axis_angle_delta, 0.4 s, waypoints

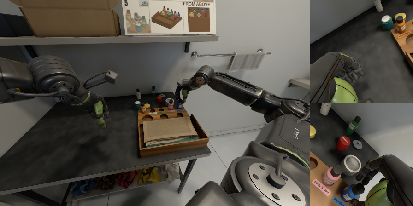R 448 -470 91, 3 1 -100, 97 -23 2, 35, tips 15 22 124, 24 72 125, 6 72 125, -10 40 64, -21 39 59. L 438 -46 160, -16 -6 -99, -96 25 14, 46, tips 15 -16 124, 21 -77 125, 4 -78 125, -13 -78 122, -28 -80 109. Base. Head -33 35. Camera 94 -51 444, 68 -45 -58, -55 -84 0

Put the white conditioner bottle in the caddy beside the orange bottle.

right position: 0.0 0.0 2.6; gripper: 3.5; thumb: 0.0 0.0 0.0; index: 0.0 0.0 0.0; middle: 0.0 0.0 0.0; ring: 0.0 0.0 0.1; little: 0.0 0.0 0.0
left position: 0.0 0.0 0.0; gripper: 4.6; thumb: 0.0 0.0 0.0; index: 0.0 -0.1 -0.1; middle: 0.0 0.0 0.0; ring: 0.0 0.0 0.0; little: 0.0 0.1 0.0
base: 0.0 0.0 0.0
head: 0.1 0.0
